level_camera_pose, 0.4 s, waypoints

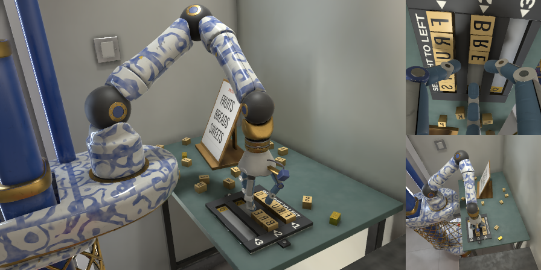R 103 469 708, -3 100 2, -100 -2 -3, 39, tips 0 -30 146, 24 14 146, -22 13 146. Base. Camera 523, -3 36 93, 100 8 0
R526617427497600502400498497039t500500500i500500500m500500500 B500500500

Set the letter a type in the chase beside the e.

R531614440497600504416499446044t500499501i502501501m496502501
